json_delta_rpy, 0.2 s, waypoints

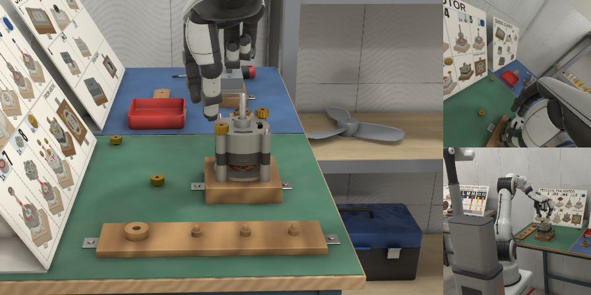R 665 8 157, -2 -10 -99, 7 -99 10, 37, tips 21 37 176, 34 95 178, 8 96 178, -14 58 88, -31 56 80. Camera 729 882 450, -9 -92 -39, -100 10 0

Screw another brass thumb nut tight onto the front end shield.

{"arm": {"position": {"x": 11.7, "y": -6.0, "z": -2.9}, "rotation": {"roll": 0.9, "pitch": -0.1, "yaw": 9.0}, "grip": 0.28, "thumb": {"thumb_x": -0.3, "thumb_y": -1.2, "thumb_z": 0.0}, "index": {"index_x": 0.0, "index_y": 0.4, "index_z": 0.0}, "middle": {"middle_x": 0.0, "middle_y": 0.4, "middle_z": 0.0}, "ring": {"ring_x": 0.0, "ring_y": 0.0, "ring_z": 3.0}, "little": {"little_x": 1.0, "little_y": 0.0, "little_z": 2.0}}}
